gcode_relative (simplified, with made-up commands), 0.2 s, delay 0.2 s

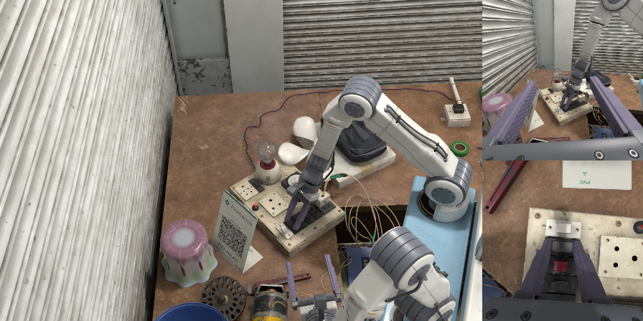R 690 -130 74, 23 35 -91, 84 -54 0, 32. L 550 195 402, 44 -90 -7, -89 -44 12, 80. Camera 361 921 1635, 28 -60 -75, -94 -35 -7

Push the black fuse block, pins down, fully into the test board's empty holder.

T1 G91 G1 X-0.1 Y-0.2 Z-5.0 A0.0 B0.0 C0.0 S0.4
T2 G91 G1 X0.0 Y-0.1 Z0.0
